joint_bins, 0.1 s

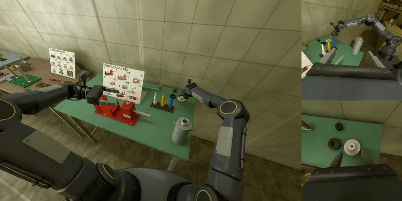R joints 8 67 25 53 117 -39 30, 767 -176 85, 55 2 -83, 3 -100 -1, 58. L joints 55 18 28 94 45 89 70, 426 263 338, 18 -95 -26, -97 -22 14, 100. Torso joints 537. Base. Head 8 46. Camera 53 13 732, 69 10 -72, 15 -99 0

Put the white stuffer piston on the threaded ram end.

128 135 129 119 128 127 122 134 128 128 128 128 128 128 128 232 128 128 128 128 128 128
